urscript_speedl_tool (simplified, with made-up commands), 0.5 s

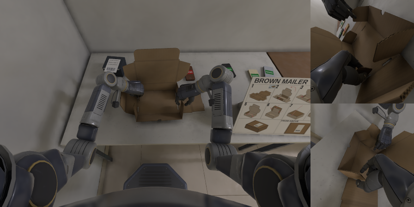R 140 601 356, 0 100 0, -99 0 11, 11, tips 15 28 124, 15 66 125, 6 43 74, -10 40 66, -22 39 60. L -97 649 438, 0 96 29, -100 2 -8, 0, tips 15 -40 124, 17 -52 126, 7 -46 60, -10 -43 56, -22 -42 51. Base. Head 0 59. Camera 682, 0 86 51, 100 0 0

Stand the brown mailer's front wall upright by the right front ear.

right: speedl(in_tool([0.000, 0.001, 0.009, 0.00, 0.00, 0.01]), a=5)
right: rq_move(255)
right: set_thumb([0.001, 0.013, 0.000])
right: set_index([0.003, -0.015, 0.000])
right: set_middle([0.000, 0.000, 0.000])
right: set_ring([0.000, 0.000, 0.000])
right: set_little([0.000, 0.000, 0.000])
left: speedl(in_tool([0.000, 0.000, 0.000, 0.00, 0.00, 0.00]), a=5)
left: rq_move(255)
left: set_thumb([0.000, 0.000, 0.000])
left: set_index([0.000, 0.000, 0.000])
left: set_middle([0.000, 0.000, 0.000])
left: set_ring([0.000, 0.000, 0.000])
left: set_little([0.000, 0.000, 0.000])
set_base([0.000, 0.000, 0.000])
set_head([0.00, 0.00])
